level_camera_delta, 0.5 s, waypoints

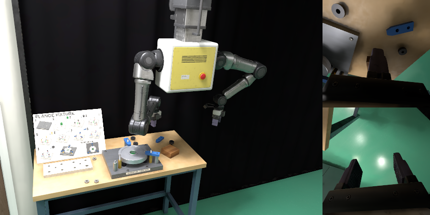R 450 768 1740, 0 100 0, 44 0 90, 66. L -2 800 1702, 0 100 0, 81 0 59, 0. Base. Camera 945, 2 37 93, 100 -7 0

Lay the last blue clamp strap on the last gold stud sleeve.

L526499529500563500544 B500500500
